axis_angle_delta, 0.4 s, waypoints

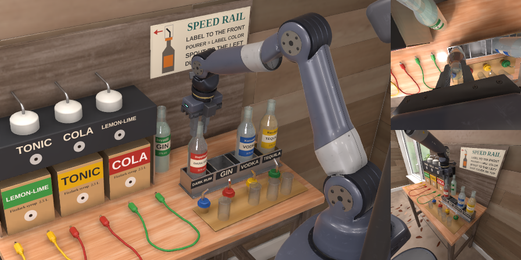R 565 -70 206, 10 -3 -99, -25 -97 0, 27. Base. Camera -289 1112 1125, 50 -68 -53, -79 -61 5

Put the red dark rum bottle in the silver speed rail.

position: 0.0 0.1 -0.1; rotation: -0.75 0.56 -0.35 0.1; gripper: 4.6
base: 0.0 0.0 0.0
